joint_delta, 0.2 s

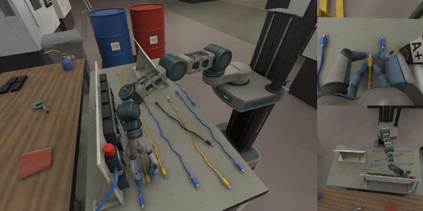R joints -3 -11 76 41 -53 40 99, 691 356 31, -4 63 -78, 74 -51 -45, 33, tips 0 -26 157, 26 0 157, 0 26 157, -26 0 157. Torso joints 583. Base. Camera 693 653 632, -18 -74 -65, -96 28 -6

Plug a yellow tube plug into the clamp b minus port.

R508488496513513492487501i500500500m500500500r500500500 B500500500
